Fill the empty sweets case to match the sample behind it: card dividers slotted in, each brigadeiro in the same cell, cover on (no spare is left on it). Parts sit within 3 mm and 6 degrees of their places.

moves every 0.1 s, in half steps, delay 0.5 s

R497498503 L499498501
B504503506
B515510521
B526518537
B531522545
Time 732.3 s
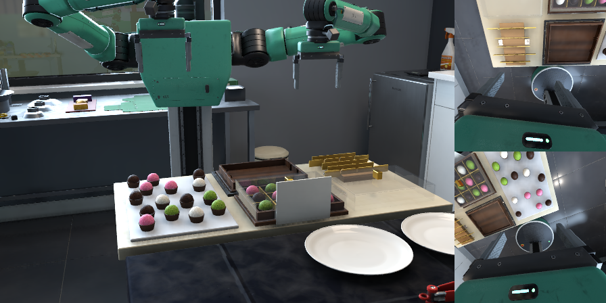C516 R458527547500600500400500495110e372484581 L562546583500600500400500495110e619504656

B529520542
B521514529
B508506512
hold
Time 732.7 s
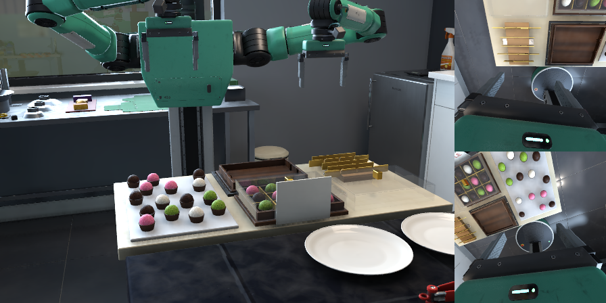C516 R466527544500600500400500491110e377484576 L568545585501600500400501491110e622504658

L489492506
hold
hold
hold
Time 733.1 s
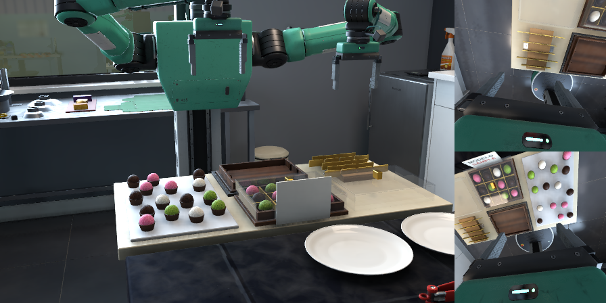C516 R493528533499600501402499480110e400483556 L590547585499600501402499480110e634504666

hold
hold
R483510506500500500460 L496508502
R470528508500500500460 L499522501500504500460
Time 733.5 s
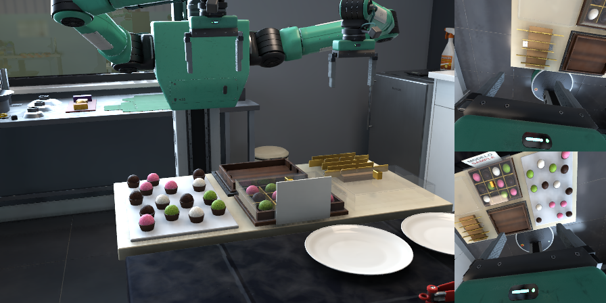C516 R491527535500600500402500480110e400483556 L588546587500600500402500480110e634504666

R455544510500500500460 L499528501500524500460
R441554516500500500461 L497528500500546500460
R433562519 L497532500500558500460
R430566519 L496538502499560499464
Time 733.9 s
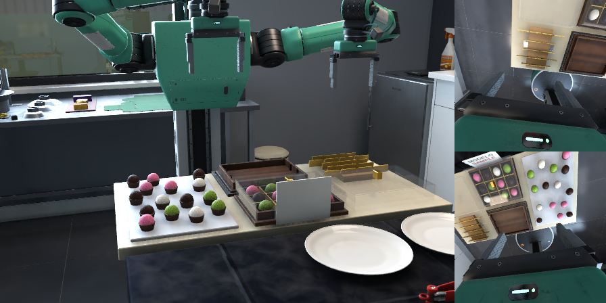C516 R491527535500600500402500480109e401484556 L588546586500600500402500480110e634504666

R430566519e432532513 L497550503499560499500
R430566519e434530517 L499560501500560500500
R431566520 L499562501500560500500
R431566517 L499562501500560500500e500506494
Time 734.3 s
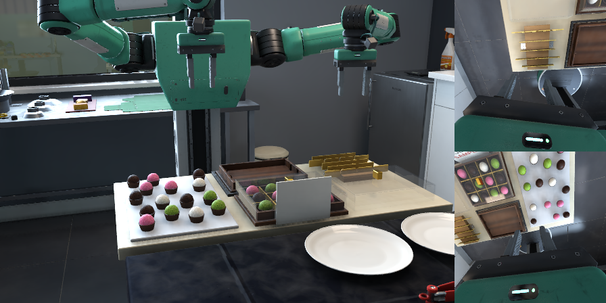C516 R480538537499600500402500480039e391488556 L589553586500600501400500504050e634506666

R435560516 L499560501499560499500
R441554516 L499556501497560500500
R455540512 L497548503500560500500
R472526509 L499540501500560500500
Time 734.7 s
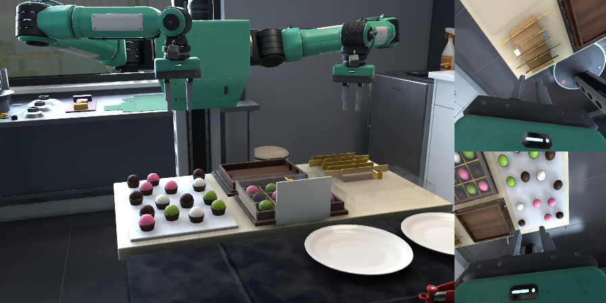C516 R467552540500600500402500480039e375496559 L588563586500600501410500544024e635510667

R487510505 L499544501500550500500
R496502502 L499548501500534500500
L499542501499518499500
L500532500499506499500
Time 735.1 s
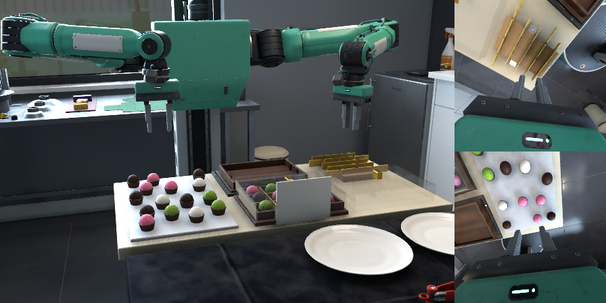C516 R453565543500600500402500480039e362504563 L588577586500600500439500580024e635512666

L499516501
hold
hold
L499498501
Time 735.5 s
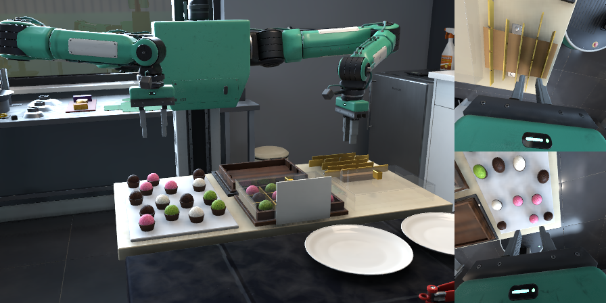C516 R449569544499600500402499480039e358506565 L588589586500600501474499597024e635514665

hold
hold
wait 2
R497498503 L499496504
hold
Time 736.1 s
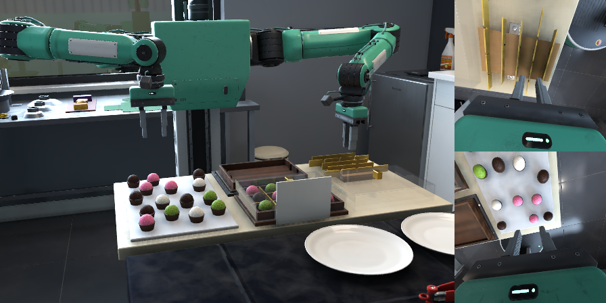C516 R449569544499600500402499480039e358506565 L588592586500600500475500597024e635515664

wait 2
R499498501 L499516501e498496490
L499532501e500500489
L500536500e498504484
L501532501e500504489
L500518503e498502490
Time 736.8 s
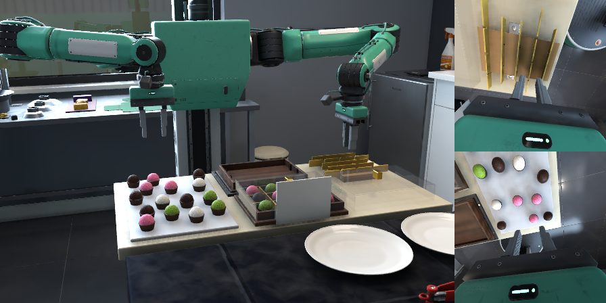C516 R449569544499600500402499480039e358506565 L588592587500600500475500597024e635515664

L499506501
hold
hold
L499498501499502501476
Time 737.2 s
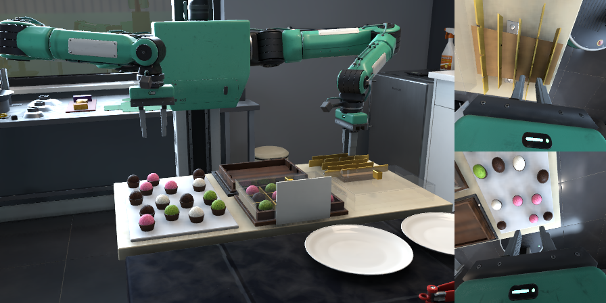C516 R449569544499600500402499480039e358506565 L588598587500600500475500597024e635515662

hold
L499500501500500500500
hold
hold
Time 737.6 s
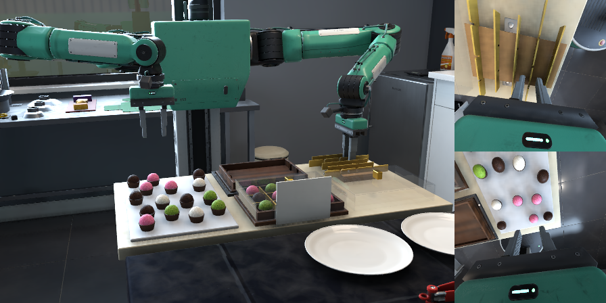C516 R449569544499600500402499480039e358506565 L588601587500600500475500597024e635516662

hold
hold
hold
L497496503
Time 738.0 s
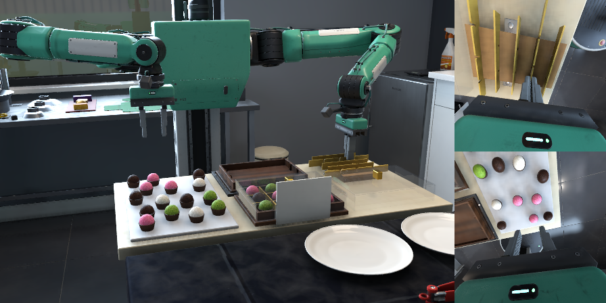C516 R449569544499600500402499480039e358506565 L588601586499600500476500597001e635516662

L493482502
L483468498
L459464491
L433466483501500499500
L416476475
L409486474500500497500e471474400
L406492477500500497500e466474399
R499498504 L406494477e459480401
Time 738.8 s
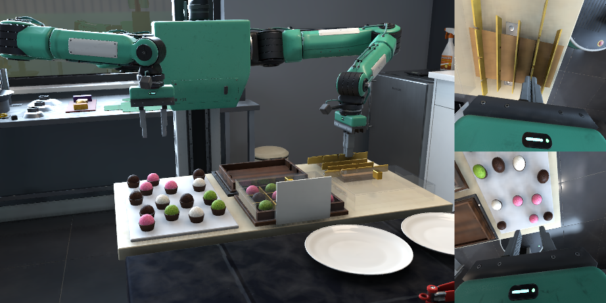C516 R449569544499600501402499480039e358506565 L587598586499600500476500597001e635515661

L406494477501500499500e451484401
Re501500501 L405494476e449488402
L406494474499500499500e445492409
L409494477499500499500e436492411
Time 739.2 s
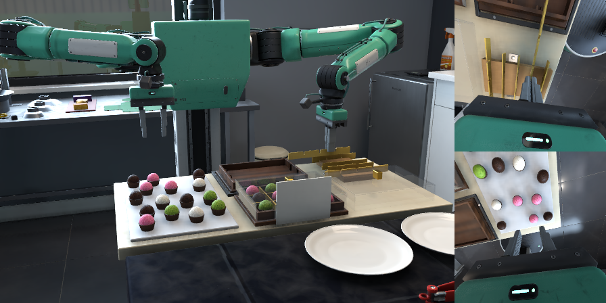C516 R449569544499600500402499480039e358506565 L570592581501600501476500597001e631511645

L415496480e439494422
L425500481501500499500
L446506487
L467508494
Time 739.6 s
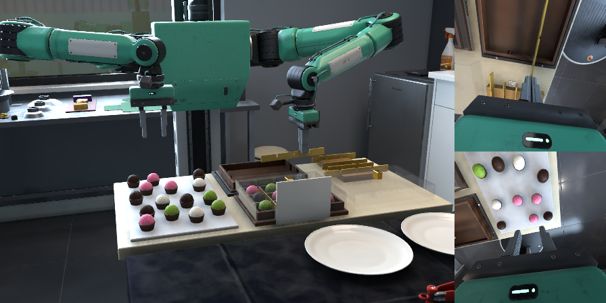C516 R449569544499600501402499480039e358506565 L549592575503600502476499597001e621507623

L486504498499500501500
hold
hold
hold
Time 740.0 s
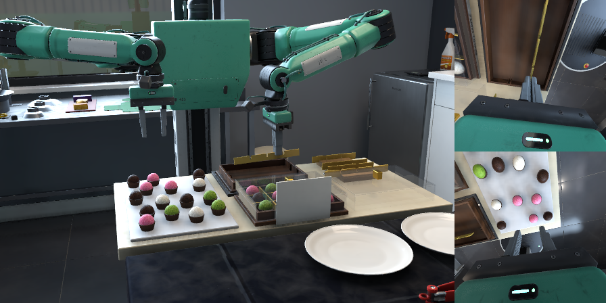C516 R449569544499600500402499480039e358505565 L531591570505600502476499597001e608505605

hold
hold
hold
L503498503
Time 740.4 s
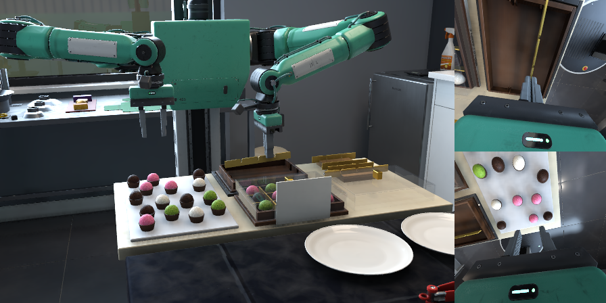C516 R449569544499600500402500480039e358505565 L526592568505600502476499597001e604506601

hold
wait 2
L501502501
L503506503
L503510503
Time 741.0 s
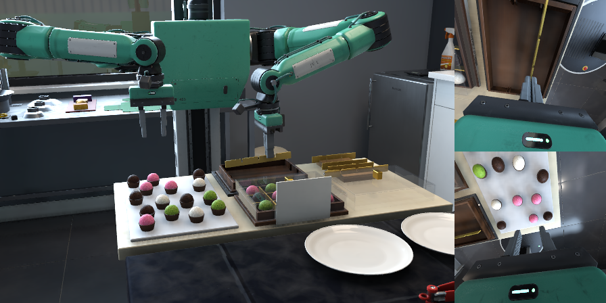C516 R449569544499600500402500480039e358505565 L527592569504600502476499597001e605506602

L501510501
L500508500
L497508500499500499500
L496508502499500501500
L497506500499500504500
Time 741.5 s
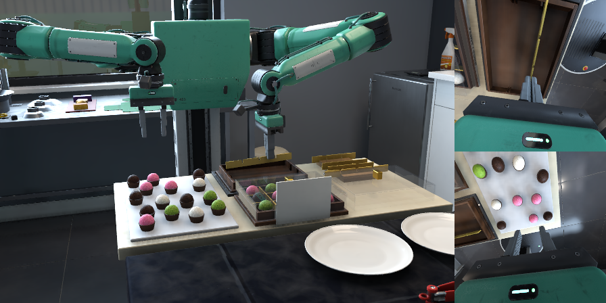C516 R449569544499600500402500480039e358505565 L527594569504600502476499597001e605506602

L499506501499500504500
L501508501499500504500
L503510503499500504500
L503510503
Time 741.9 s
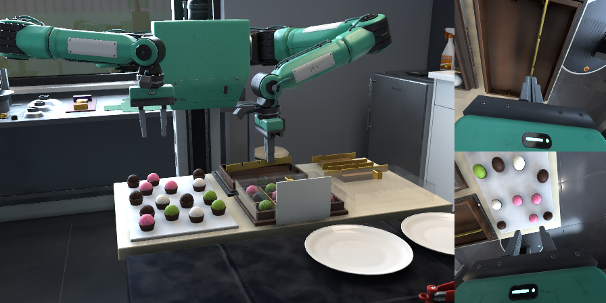C516 R449569544499600500402500480039e358505565 L527596568505600501475500597001e605508601

L500510503499500501500
L500510503
L500508503
L500510503
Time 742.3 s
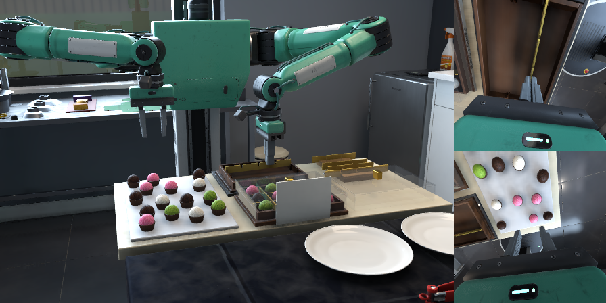C516 R449569544499600500402500480039e358505565 L527598568502600501475500597001e606510602

L500510503
L500498503500500500500
hold
hold
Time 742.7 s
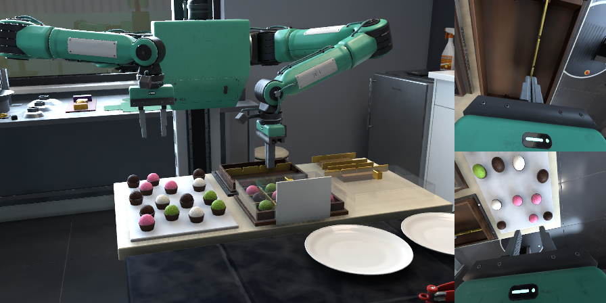C516 R449569544499600500402500480039e358505565 L527600568500600500475500597001e606511603

hold
hold
hold
L501498501500500500523
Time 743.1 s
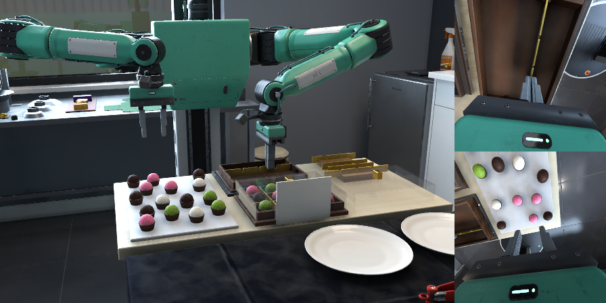C516 R449569544499600500402500480039e358505565 L527601568500600499475500597001e607512603

hold
hold
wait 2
L504484501
L510466501
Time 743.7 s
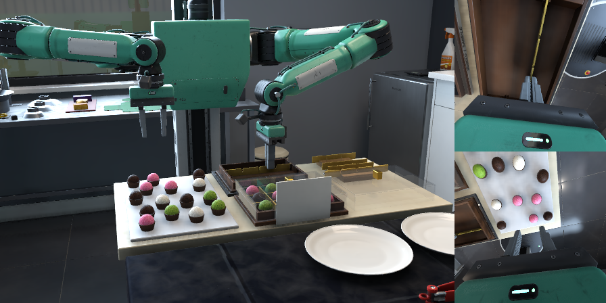C516 R449569544499600500402500480039e358505565 L527601568500600500475500597011e607512603

L537460499
L568464495
L589474494e547490561
L597488490e547496564
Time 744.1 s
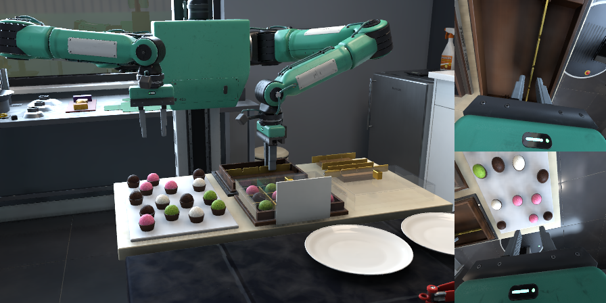C516 R449569544499600500402500480039e358505565 L527601568500600500475500597024e607512603

L599496489e544502564
L602498489
L602498489
L600498490
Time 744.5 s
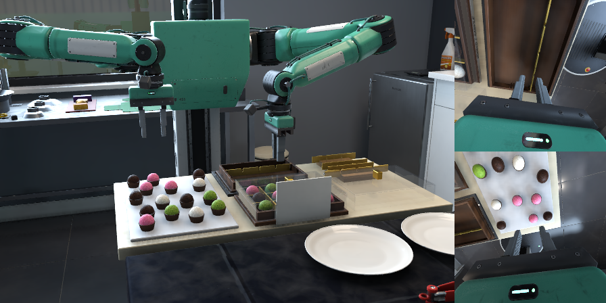C516 R449569544500600500402500480039e358505565 L535593568500600500475500597024e613509610

L599500492501500499500e522508546
L599500492e519504543
L595500491e515506536
L586500491e512506531
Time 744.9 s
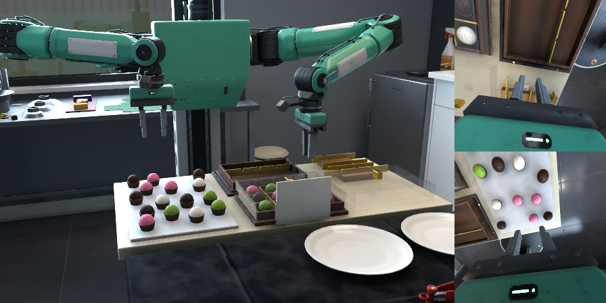C516 R449569544499600500402500480039e358506565 L554592566499600499475500597024e623509625

L565502493e506504517
L541506498
L520504500
hold
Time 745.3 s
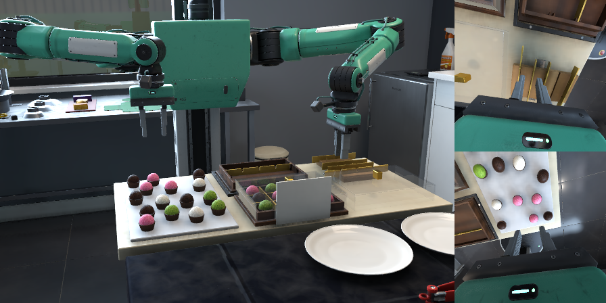C516 R449569544499600500402500480039e358505565 L579592563500600500476500597024e629511638

hold
hold
hold
hold
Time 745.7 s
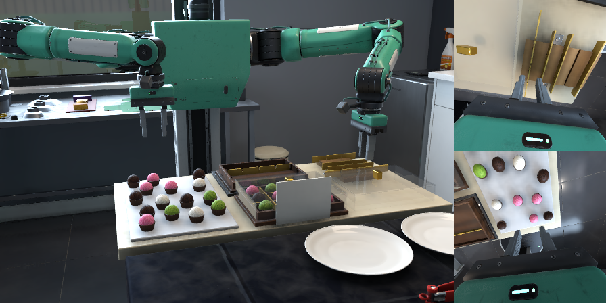C516 R449569544499600500402499480039e358505565 L594593561500600500476500597024e631512643

hold
L496498502
hold
L497498500
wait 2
L499512501
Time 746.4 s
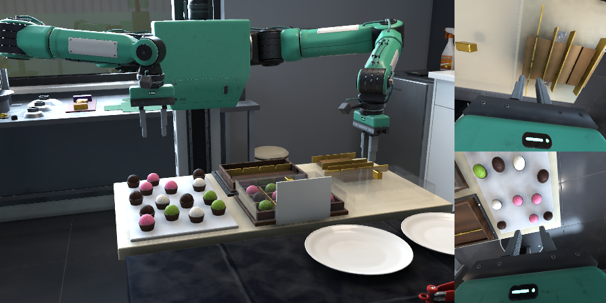C516 R449569544499600500402499480039e358505565 L595594561500600500475500597024e631512644

L500528500
L500532500
L499526499
L497514500
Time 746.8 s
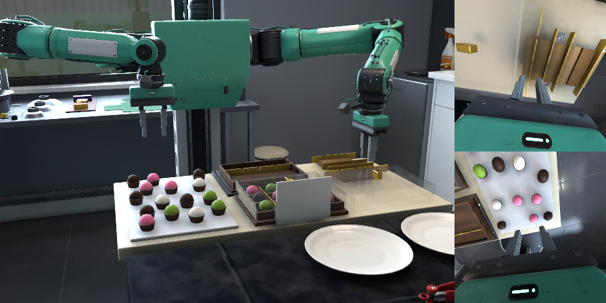C516 R449569544499600500402499480039e358505565 L595594561500600500475500597024e631512643

L499504501
hold
hold
L499498501500500500476
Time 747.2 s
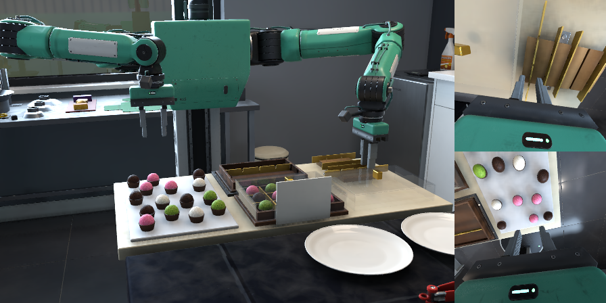C516 R449569544499600500402499480039e358505565 L595599561500600500475500597024e631514642

hold
L499500501
hold
hold
hold
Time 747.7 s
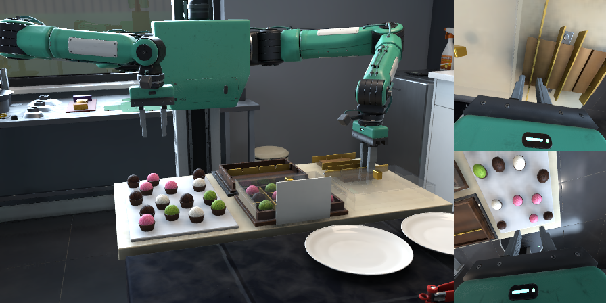C516 R449569544499600500402499480039e358505565 L595601561500600500475500597024e630514641

hold
hold
L499496501
L493482502
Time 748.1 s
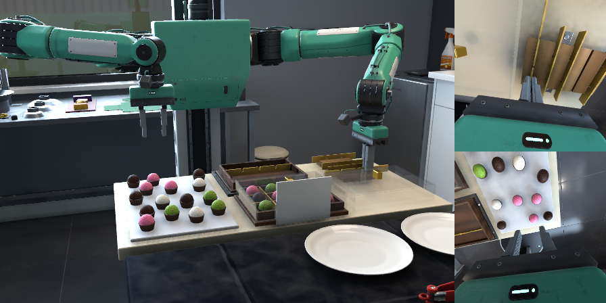C516 R449569544499600500402499480039e358505565 L595601561500600500475500597001e630515641

L484468502
L458462501
L429464496e485482464
L412476494500500497500e477478448
L405486495e472484440
L401492497501500499500e469488437
L402494495501500499500
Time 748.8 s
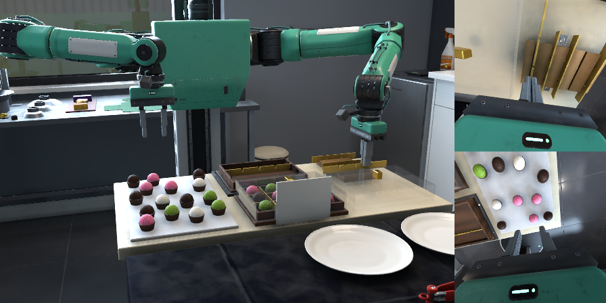C516 R449569544499600500402499480039e358505565 L592597561500600500475500597001e630514641

L402494495
L401494497500500497500
L404494497e449490429
L405494495e447492433
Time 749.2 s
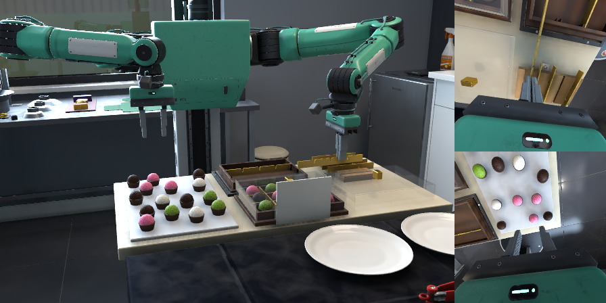C516 R449569544499600501402499480039e358505565 L573592559501600500475500597001e626510632

L409498497500500500500e445496436
L419502498501500499500
L443504499
L467508499
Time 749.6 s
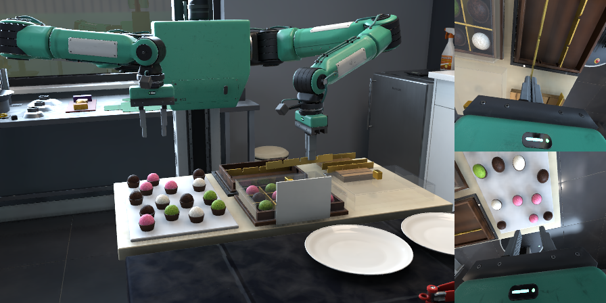C516 R449569544499600500402499480039e358505565 L551592558504600501475500597001e618508617

L484504502
hold
hold
hold
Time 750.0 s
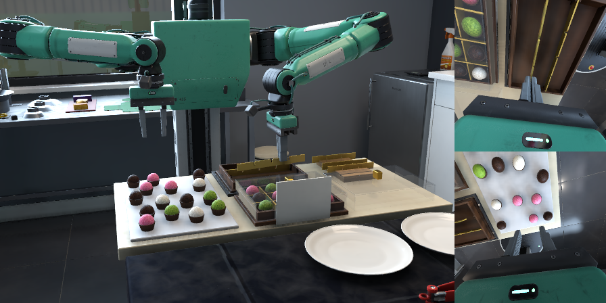C516 R449569544499600500402499480039e358505565 L534591557505600501475500597001e606506603

hold
hold
hold
L503500503
hold
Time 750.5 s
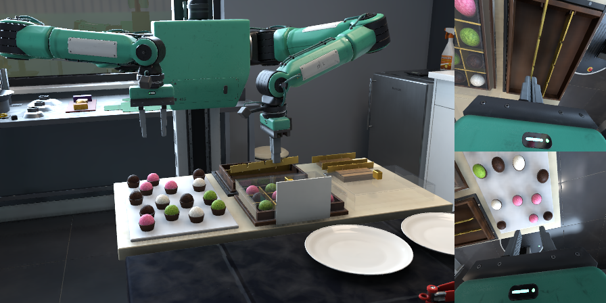C516 R449569544499600500402500480039e358505565 L530593556505600502475500597001e603507600

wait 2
L500500500
L499504501
L499508501
L500510503
L500510503
L499508501
